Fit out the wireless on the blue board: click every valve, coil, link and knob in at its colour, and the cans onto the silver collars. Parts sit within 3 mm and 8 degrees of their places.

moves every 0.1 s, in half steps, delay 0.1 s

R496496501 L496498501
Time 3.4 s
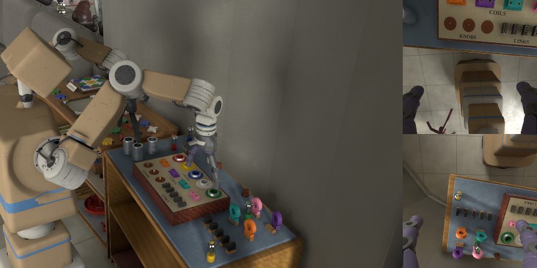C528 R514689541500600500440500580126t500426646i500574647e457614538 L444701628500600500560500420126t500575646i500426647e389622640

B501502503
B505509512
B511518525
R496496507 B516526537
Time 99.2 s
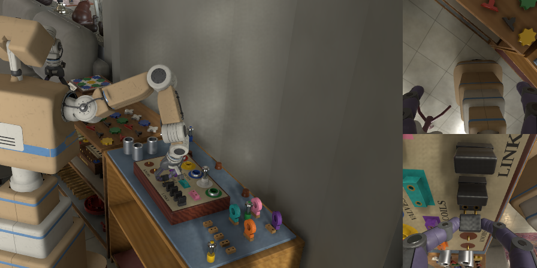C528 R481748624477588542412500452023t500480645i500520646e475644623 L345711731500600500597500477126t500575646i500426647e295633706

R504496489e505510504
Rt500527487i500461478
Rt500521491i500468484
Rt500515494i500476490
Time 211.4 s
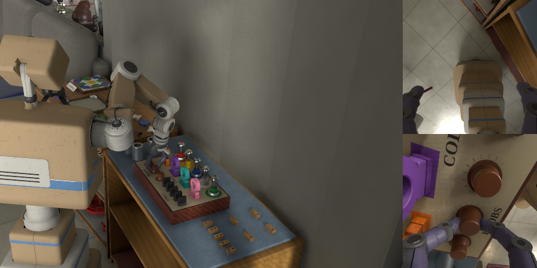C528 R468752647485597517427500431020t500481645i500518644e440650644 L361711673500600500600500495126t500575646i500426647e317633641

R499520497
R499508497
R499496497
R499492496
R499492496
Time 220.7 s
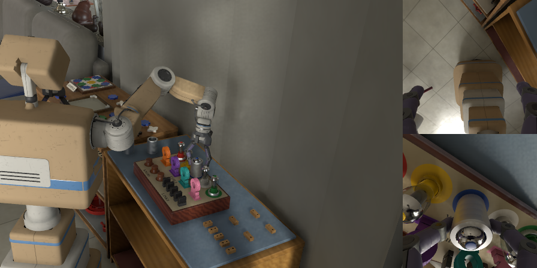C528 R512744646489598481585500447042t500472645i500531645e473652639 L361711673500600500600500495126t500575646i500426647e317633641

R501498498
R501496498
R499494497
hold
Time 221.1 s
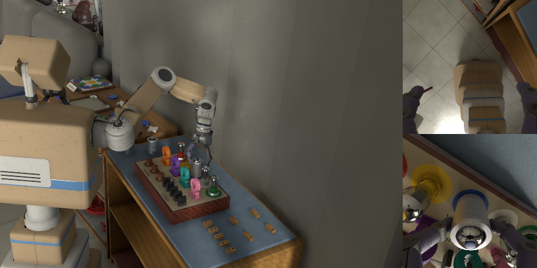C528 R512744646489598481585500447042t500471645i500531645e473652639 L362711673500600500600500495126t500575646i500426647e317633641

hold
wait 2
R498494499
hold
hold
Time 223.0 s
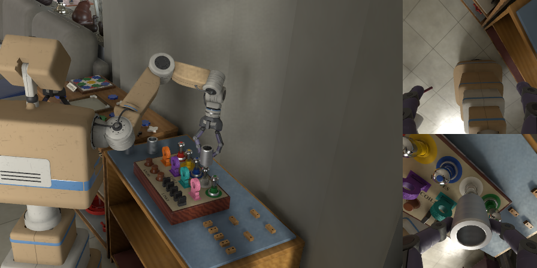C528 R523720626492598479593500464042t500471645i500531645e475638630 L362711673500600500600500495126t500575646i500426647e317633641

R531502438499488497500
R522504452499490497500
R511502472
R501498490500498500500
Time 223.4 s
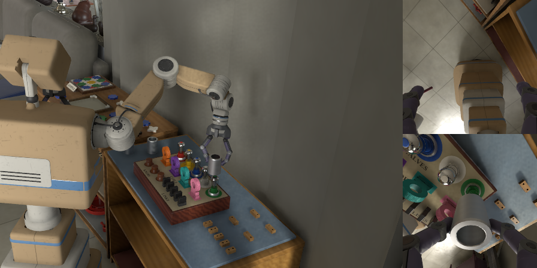C528 R529721614494598479596499471042t500471645i500531645e478640630 L362711673500600500600500495126t500575646i500426647e317633641

hold
hold
R496512499
R499530497
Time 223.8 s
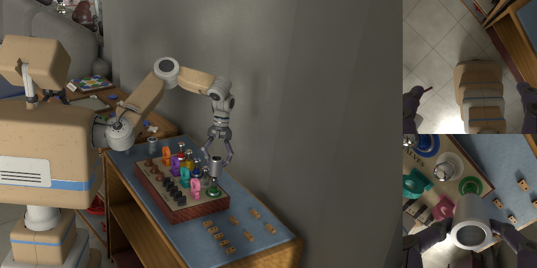C528 R529721613495598479596499472042t500471645i500531645e478640630 L362711673500600500600500495126t500575646i500426647e317633641

R499550497502500501500
R496564499
R499562497
R499552497501500498500e510530508
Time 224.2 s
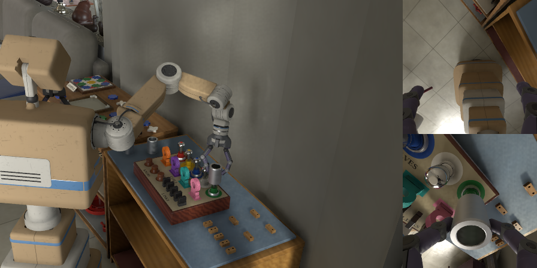C528 R529732613494598479596500472042t500471645i500531645e480647632 L362711673500600500600500495126t500575646i500426647e317633641

R497540497
R496530499
R496526499
R499524497
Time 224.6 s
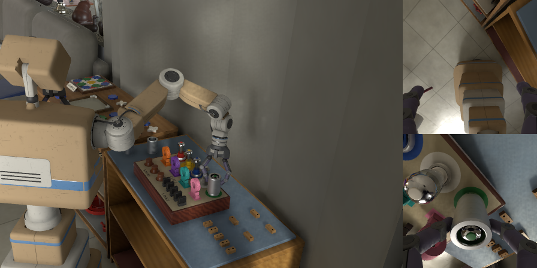C528 R529742613494598479596499472042t500471645i500531645e482653634 L362711673500600500600500495126t500575646i500426647e317633641

R499520497
R499524497
hold
R499516497
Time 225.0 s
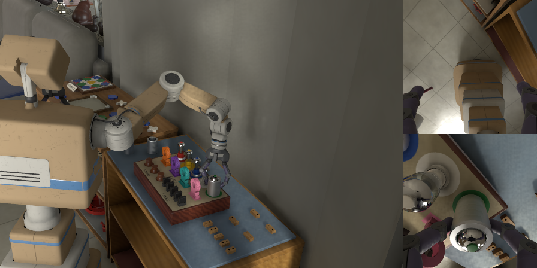C528 R529746613495598479596499472042t500472645i500531645e483655634 L361711673500600500600500495126t500575646i500426647e317633641

hold
hold
R499504497
R499496497
R499494497
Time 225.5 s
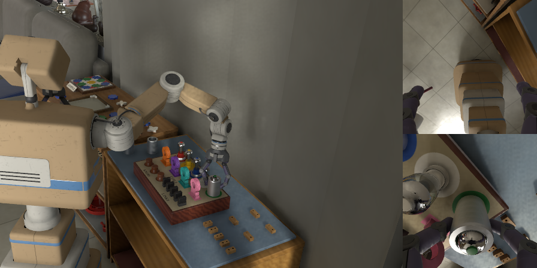C528 R529746613495598479596499472042t500472645i500531645e483655634 L362711673500600500600500495126t500575646i500426647e317633641

R498494499
R498494499
hold
hold
R497494497
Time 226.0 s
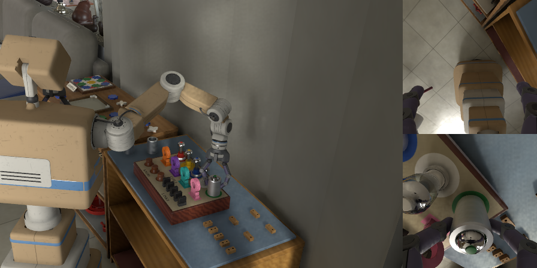C528 R529746613495598479596499472042t500471645i500531645e482655634 L362711673500600500600500495126t500575646i500426647e317633641

hold
hold
hold
R498472499
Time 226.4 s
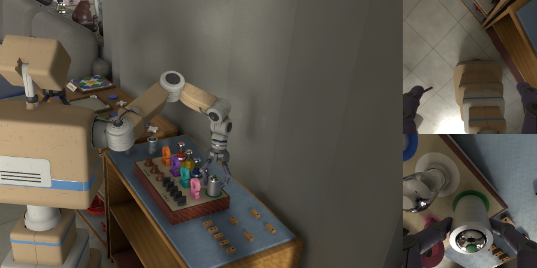C528 R529745613495598479596499472042t500471645i500531645e482655635 L362711673500600500600500495126t500575646i500426647e317633641

R498446499
R497424497500498500500
R496410499500496500500
R486416517500486500500
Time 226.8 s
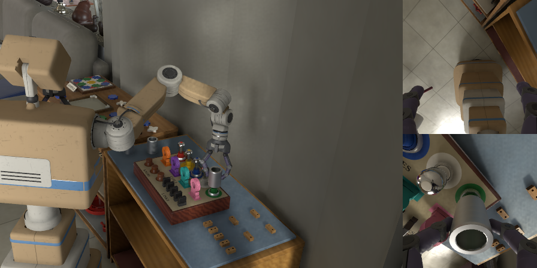C528 R529730614495598479596499473042t500471645i500531645e479646632 L362711673500600500600500495126t500575646i500426647e317633641

R476436534500478500500
R465464556499474502500e453474508
R455484574499472502500e448478510
R451494581500474500500e449490515
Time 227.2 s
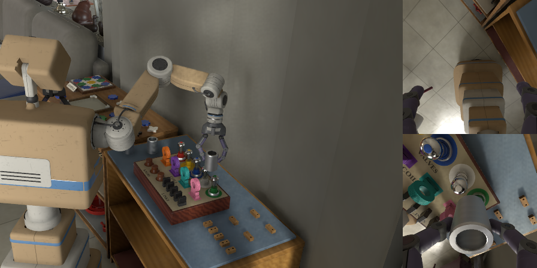C528 R524722623498598479599499489042t500471645i500531645e472641633 L362711674500600500600500495126t500575646i500426647e317633641

R448496582500474500500
R448496582500472500500
R451496581500474500500
R451496581500474500500
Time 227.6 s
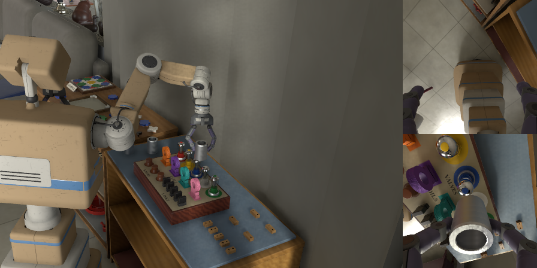C528 R514721642503597478600499510042t500472645i500531645e461640637 L362711674500600500600500495126t500575646i500426647e317633641

R450498583502472501500
R451498581502474501500
R449498580502474501500
R451498579502474501500
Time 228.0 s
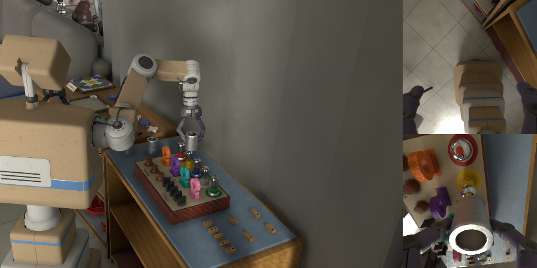C528 R503722660508597479596499529042t500472645i500531645e455642639 L362711673500600500600500495126t500575646i500426647e317633641

R454500577502474501500
R461502563502478501500
R471504543502484501500
R482502522
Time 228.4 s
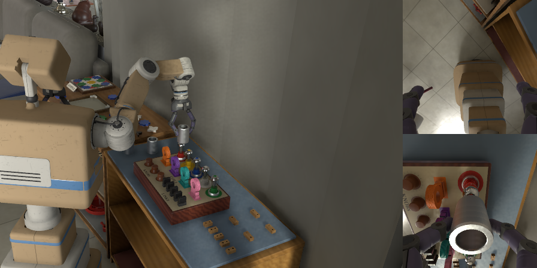C528 R495722676511597480589499546042t500472645i500531645e457645641 L362711674500600500600500495126t500575646i500426647e317633641

hold
hold
hold
hold
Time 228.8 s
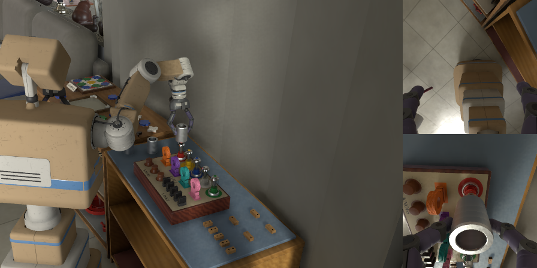C528 R494723678511598481588499547042t500472645i500531645e458646641 L362711673500600500600500495126t500575646i500426647e317633641

R499496496501498498500
R497504495
R496520494500500500500
R497540495
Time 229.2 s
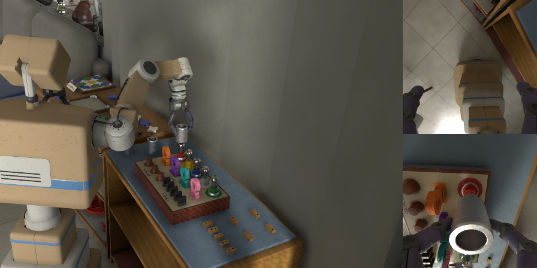C528 R494724678512598482588498548042t500472645i500531645e457646641 L362711673500600500600500495126t500575646i500426647e317633641

R499560496
R499566496e493538515
R497560495
R497546497
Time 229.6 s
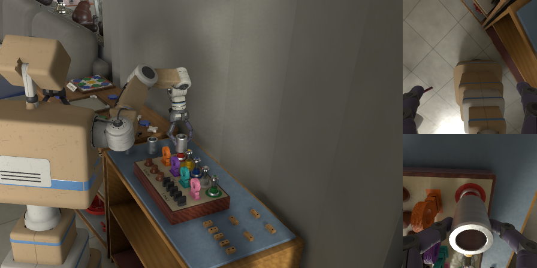C528 R494737678511598481588499548042t500472645i500531645e455653644 L362711674500600500600500495126t500575646i500426647e317633641

R497534497
R497528497502500501500
R499524496
R499522497
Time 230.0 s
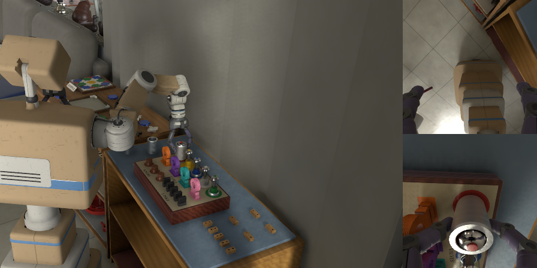C528 R494746678511598482588499548042t500472645i500531645e454659646 L362711673500600500600500495126t500575646i500426647e317633641

R497524495
R499528496
hold
hold
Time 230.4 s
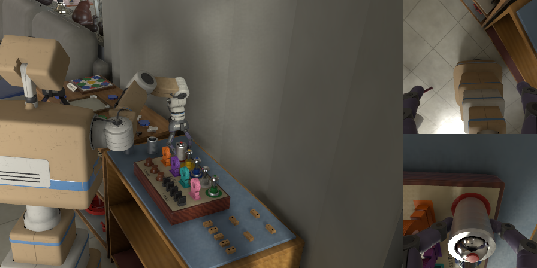C528 R494748678512598482588498548042t500472645i500531645e454661647 L361711673500600500600500495126t500575646i500426647e317633641

hold
R499504496
R499498497
R497496497
R497494497
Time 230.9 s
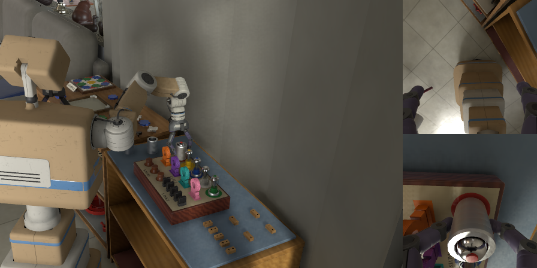C528 R494748678511598482588499548042t500472645i500531645e454660647 L362711674500600500600500495126t500575646i500426647e317633641

hold
hold
R497494495
hold
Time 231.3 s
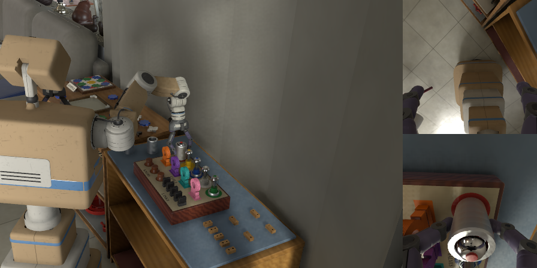C528 R494747678511598482588499548042t500472645i500531645e454660647 L362711673500600500600500495126t500575646i500426647e317633641

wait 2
R497498497t500516495i500476493
R497500497t500501500i500499500
Rt500498500i500502500
R499494497t500496500i500503500
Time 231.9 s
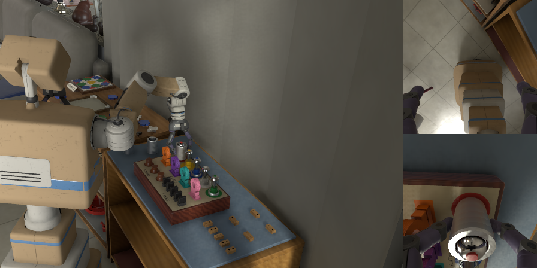C528 R494747678511598482588499548045t500470645i500532646e454660647 L362711673500600500600500495126t500575646i500426647e317633641

R499480496507500504500t500492500i500506500
R499462496514500509500t500491501i500506501
R500442494523500514500t500494501i500504501
R502430494528500518500
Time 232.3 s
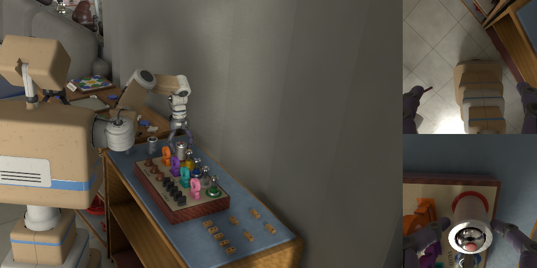C528 R494742678507599489588499548060t500462646i500538646e453654645 L362711674500600500600500495126t500575646i500426647e317633641

R500452494517500512500
R499482496
hold
R498498499500500500500
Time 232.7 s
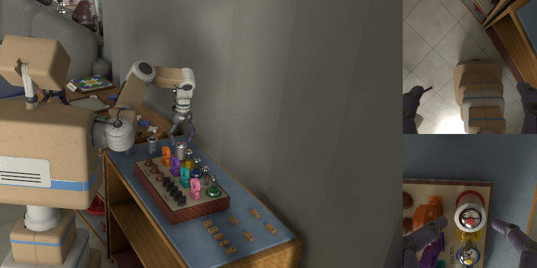C528 R494735678500600500588500548062t500461646i500539647e454649643 L362711673500600500600500495126t500575646i500426647e317633641

R497496497t500506500i500494500
Rt500512500i500488500
Rt500512500i500488500
Rt500511500i500488500
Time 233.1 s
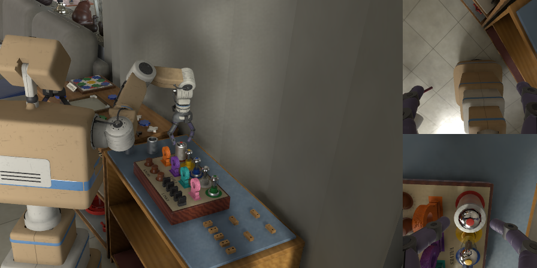C528 R494735678500600500588500548046t500469646i500532647e454649643 L362711673500600500600500495126t500575646i500426647e317633641

Rt500508498i500489497
Rt500504500i500496500
Rt500508498i500488497
Rt500516494i500477491
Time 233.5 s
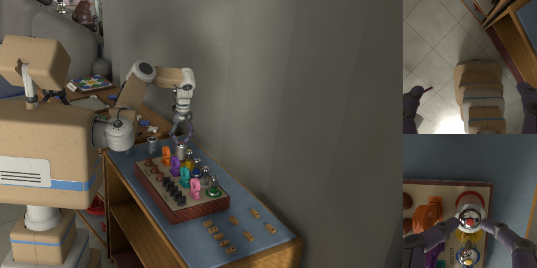C528 R494735678500600500588500548027t500478645i500522646e454649643 L362711673500600500600500495126t500575646i500426647e317633641

Rt500503499i500495499
Rt500493503i500509503
Ri500516506
Rt500494502i500516505
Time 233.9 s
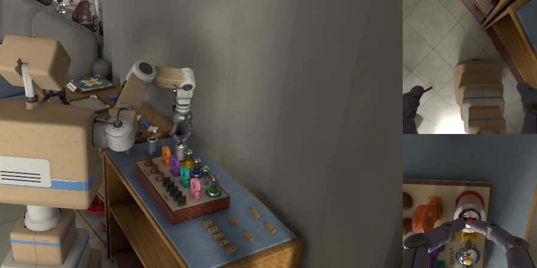C528 R494734678500600500588500548017t500481645i500515644e454649643 L362711673500600500600500495126t500575646i500426647e317633641

Ri500506501
Ri500499500
hold
R499498497
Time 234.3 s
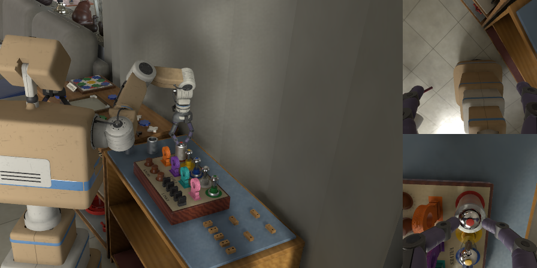C528 R494735678500600500588500548030t500478646i500524647e454649643 L362711674500600500600500495126t500575646i500426647e317633641

R498502499
R498508499
R497514497
R497520495
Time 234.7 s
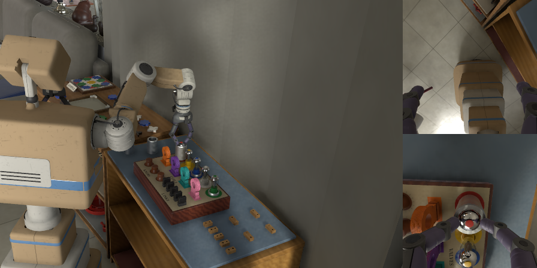C528 R494735678500600500588500548027t500478646i500522647e454650643 L362711673500600500600500495126t500575646i500426647e317633641

R497530497
R497532497
R497530497t500504499i500495500
Rt500509498i500489498
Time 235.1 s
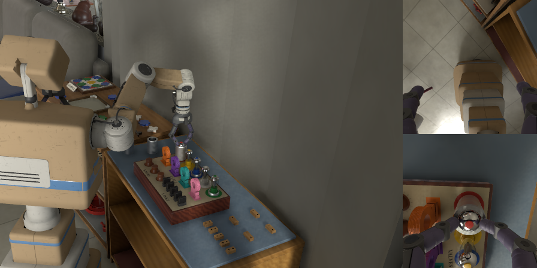C528 R494736678501600501588499548028t500477645i500521645e454651644 L361711673500600500600500495126t500575646i500426647e317633641

Rt500514496i500481495
Rt500520493i500472490
R497520497t500522492i500470488
R501502498t500520493i500474490e503496499
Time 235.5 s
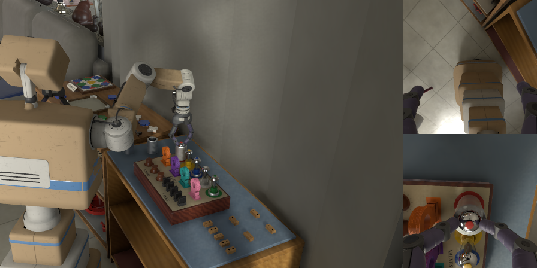C528 R494737678501600500588500548023t500479644i500519644e455651644 L361711673500600500600500495126t500575646i500426647e317634641

R501484498t500514496i500481494e502484494
R499464497t500510497i500488497
R497458497t500506499i500495499
R496476494t500489504i500514505
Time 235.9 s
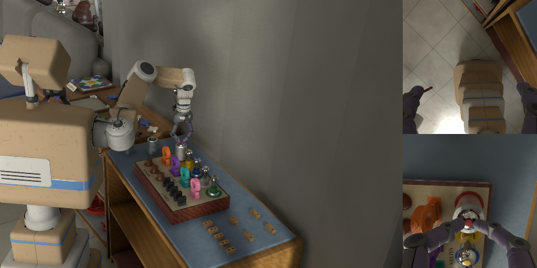C528 R494733679500600500588500548003t500488642i500508641e455648642 L362711674500600500600500495126t500575646i500426647e317633641

hold
hold
hold
hold
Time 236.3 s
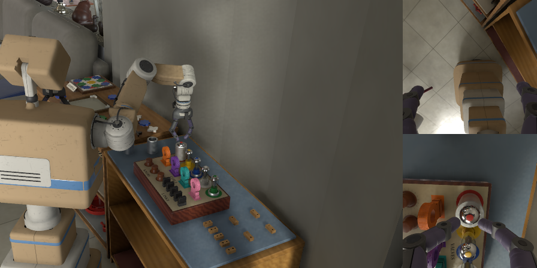C528 R494731678500600500588500548025t500478646i500520646e454646642 L362711673500600500600500495126t500575646i500426647e317633641

R478500516504508501500t500492500i500509500
R459504537506516502500t500480500i500520500
R443514551508522502500
R437524557510524503500
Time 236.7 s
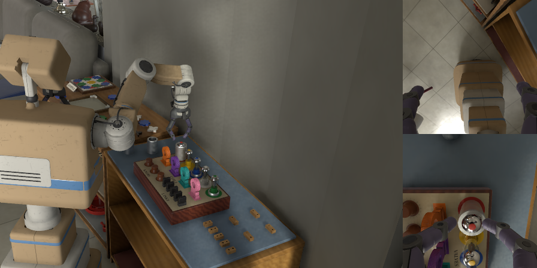C528 R490731682499600502591500542043t500469646i500529647e453646642 L362711673500600500600500495126t500575646i500426647e317633641

R437528559511526504500
R437528557511526504500e478540516
R437528557511526504500e475548517
R437530557512524502500e480544515
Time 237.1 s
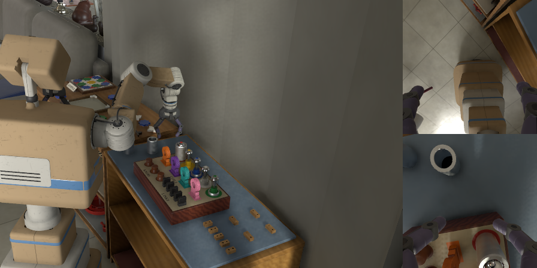C528 R477738696498600509597500524066t500458646i500541646e449652645 L362711673500600500600500495126t500575646i500426647e317633641

R437532559512526502500e481544513
R437532557512526502500e483548513
R448528544510522501500e491546510
R460524533508516501500e495540509
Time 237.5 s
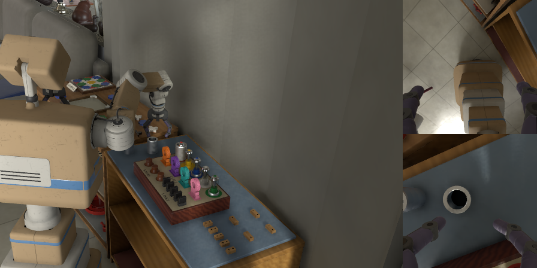C528 R464745710499599517600500505066t500458646i500541646e444661648 L362711673500600500600500495126t500575646i500426647e317633641

R477512518506508500500e501526504
hold
R499496496
hold
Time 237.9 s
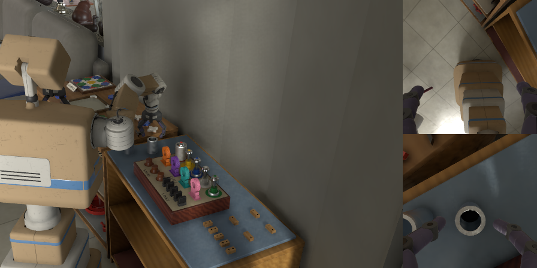C528 R459749715501598521600500498066t500458646i500541646e443666648 L362711674500600500600500495126t500575646i500426647e317633641

R499500496t500505500i500495500
R499518496
R500534494t500505500i500495500
R500534494t500505500i500495500
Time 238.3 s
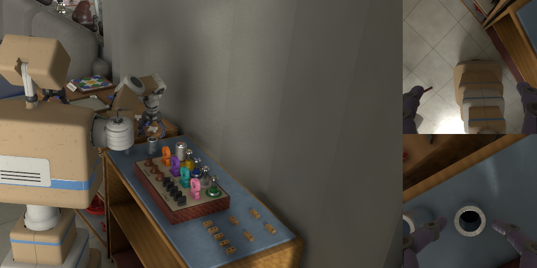C528 R459752715501598521600500498059t500462646i500537646e443668649 L362711673500600500600500495126t500575646i500426647e317633641

R499524496t500505500i500495500
R497512495t500505500i500495500
Rt500505500i500495500
Rt500505500i500495500
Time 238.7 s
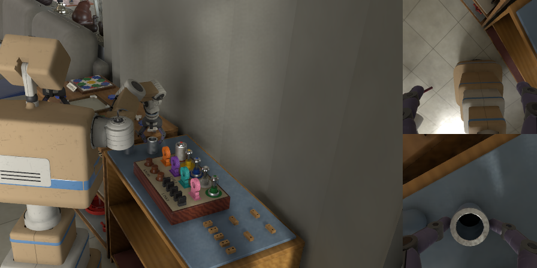C528 R459757715500598521600500498048t500467646i500532646e443671649 L362711673500600500600500495126t500575646i500426647e317633641

Rt500511497i500484496
Rt500522493i500467489
Rt500531488i500455479
hold
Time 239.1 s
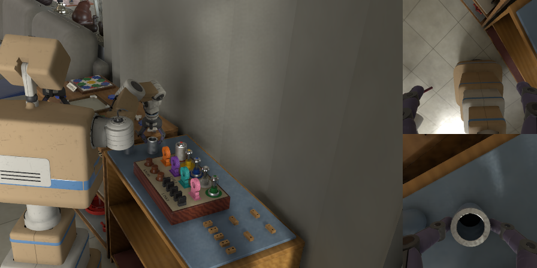C528 R459757715500598521600500498044t500470646i500531646e443671649 L362711674500600500600500495126t500575646i500426647e317633641

Rt500532487i500455478
hold
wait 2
R500478494
R500456494
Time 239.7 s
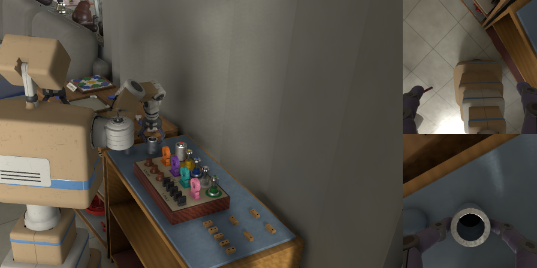C528 R459757715500598521600500498043t500471645i500530646e443671649 L362711673500600500600500495126t500575646i500426647e317633641

R500428494
R502410488
R509400478
R519400468498500499500
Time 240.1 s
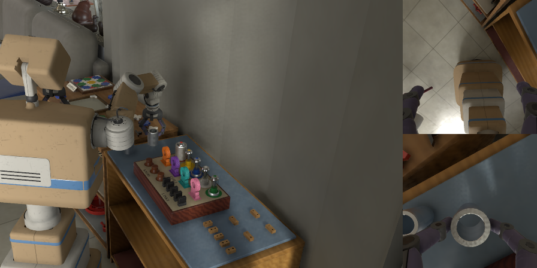C528 R460741713500598521600500498043t500471645i500530646e440658647 L362711673500600500600500495126t500575646i500426647e317633641

R530410453
R543422438
R551446426e493448477
R558466418e499450477
